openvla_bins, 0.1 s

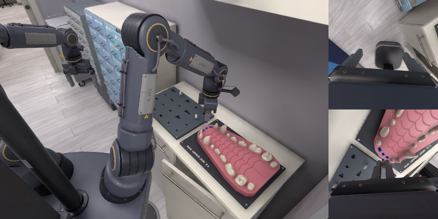R 185 32 811, 4 75 66, -16 66 -74, 10. L -385 -122 912, 4 75 66, 99 4 -11, 110. Base. Camera 1454, -4 -75 -66

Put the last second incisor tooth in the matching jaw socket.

133 130 132 128 118 117 1 128 128 128 128 128 128 255 128 128 128
